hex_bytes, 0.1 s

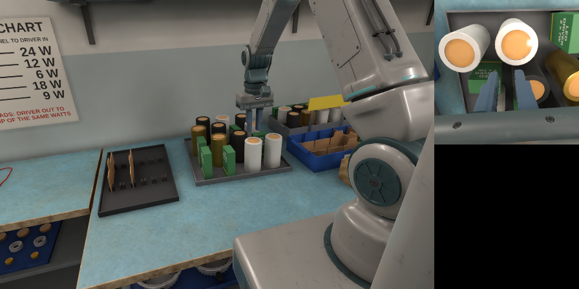R 111 342 791, 0 100 0, -95 0 -30, 20. Base. Camera 486, -1 45 89, 100 3 0

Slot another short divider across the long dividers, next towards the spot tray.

7DC9387FE800800800D10800800800
